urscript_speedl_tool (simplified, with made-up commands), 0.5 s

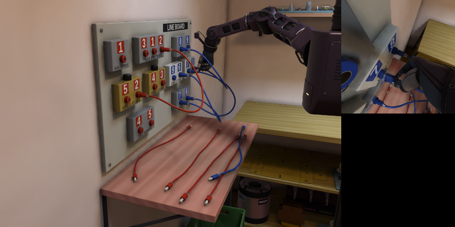R 128 268 1540, -56 79 -26, 33 50 80, 0, tips 8 34 103, 13 49 105, 6 38 53, -8 35 47, -18 35 43. Base. Camera 547, 0 30 95, 100 0 0

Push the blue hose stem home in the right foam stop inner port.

speedl(in_tool([0.008, -0.009, 0.003, 0.00, 0.00, 0.00]), a=5)
rq_move(255)
set_thumb([0.000, 0.000, 0.000])
set_index([0.000, 0.000, 0.000])
set_middle([0.000, 0.000, 0.000])
set_ring([0.000, 0.000, 0.000])
set_little([0.000, 0.000, 0.000])
set_base([0.000, 0.000, 0.000])
